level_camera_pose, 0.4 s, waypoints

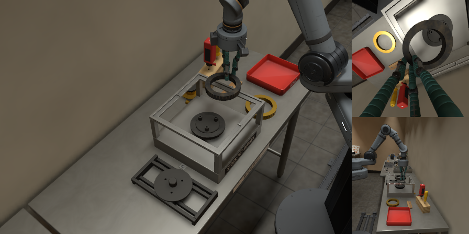R 137 856 1033, -2 100 2, -43 1 -90, 20. Base. Camera 1087, -5 72 69, 100 7 0
R534714508498600502457501410020 B500500500

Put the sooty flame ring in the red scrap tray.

R565716532500600501419501441009
